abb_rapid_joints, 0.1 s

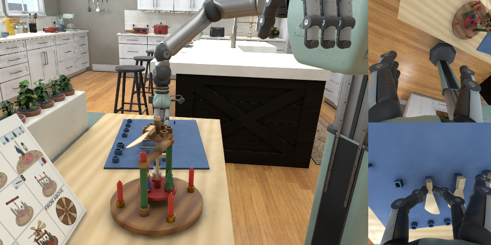R joints 84 70 -123 86 -50 4 29, 436 -512 40, 1 6 -100, 22 97 6, 5, tips 0 -12 144, 23 93 137, 0 11 146, -23 94 136. L joints 161 47 -138 121 -79 42 -122, 418 299 479, 0 0 -100, 0 -100 0, 126, tips 0 76 145, 23 -74 147, 0 -74 147, -23 -74 147. Torso joints 824. Base. Camera 683 680 493, -26 -90 -34, -96 27 3
T_ROB_R: MoveAbsJ [84.0,70.2,-123.0,85.6,-49.8,3.9,29.2], vmax, fine, tool0;
T_ROB_R: g_MoveTo 4.8;
T_ROB_R: Set_thumb [0.0,-11.6,143.8];
T_ROB_R: Set_index [23.0,93.0,137.0];
T_ROB_R: Set_middle [0.0,10.9,146.0];
T_ROB_R: Set_ring [-23.0,94.4,136.1];
T_ROB_L: MoveAbsJ [161.1,46.8,-138.2,120.8,-78.8,41.9,-121.8], vmax, fine, tool0;
T_ROB_L: g_MoveTo 126.1;
T_ROB_L: Set_thumb [0.0,75.7,144.9];
T_ROB_L: Set_index [23.0,-74.0,146.6];
T_ROB_L: Set_middle [0.0,-74.0,146.5];
T_ROB_L: Set_ring [-23.0,-74.0,146.5];
Set_torso [823.6];
Set_base [0.0,0.0,0.0];

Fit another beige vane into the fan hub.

T_ROB_R: g_MoveTo 0.0;
T_ROB_R: Set_thumb [0.0,15.2,127.9];
T_ROB_R: Set_index [23.0,86.0,141.0];
T_ROB_R: Set_middle [0.0,-31.1,116.0];
T_ROB_R: Set_ring [-23.0,87.4,140.1];
